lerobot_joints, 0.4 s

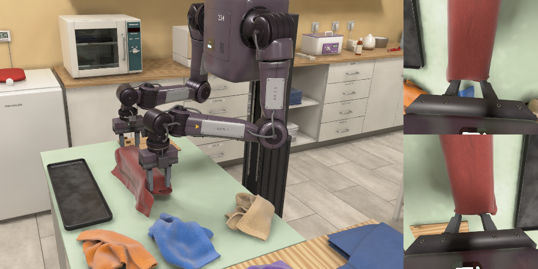R joints -2 7 -23 105 26 -102 -91, 410 -142 881, -1 -1 -100, 100 -2 -1, 44. L joints -2 10 -24 106 37 -103 -101, 409 162 882, 0 1 -100, -100 -1 0, 44. Torso joints 842. Base. Camera 775 1164 1482, -42 -83 -38, -89 45 2
{"right_j1.pos": -2.3, "right_j2.pos": 7.0, "right_j3.pos": -23.1, "right_j4.pos": 105.3, "right_j5.pos": 26.0, "right_j6.pos": -102.0, "right_j7.pos": -91.2, "right_grip.pos": 40, "left_j1.pos": -1.9, "left_j2.pos": 9.6, "left_j3.pos": -23.9, "left_j4.pos": 105.7, "left_j5.pos": 37.1, "left_j6.pos": -102.7, "left_j7.pos": -101.4, "left_grip.pos": 40, "t1.pos": 842.0, "forward.pos": 0.0, "left.pos": 0.0, "turn_left.pos": 0.0}

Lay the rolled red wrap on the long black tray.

{"right_j1.pos": 1.8, "right_j2.pos": 4.5, "right_j3.pos": -20.2, "right_j4.pos": 100.8, "right_j5.pos": 24.4, "right_j6.pos": -101.8, "right_j7.pos": -93.5, "right_grip.pos": 40, "left_j1.pos": 3.5, "left_j2.pos": 6.6, "left_j3.pos": -24.2, "left_j4.pos": 100.1, "left_j5.pos": 35.5, "left_j6.pos": -102.4, "left_j7.pos": -100.8, "left_grip.pos": 40, "t1.pos": 842.2, "forward.pos": 0.1, "left.pos": 0.0, "turn_left.pos": 0.0}
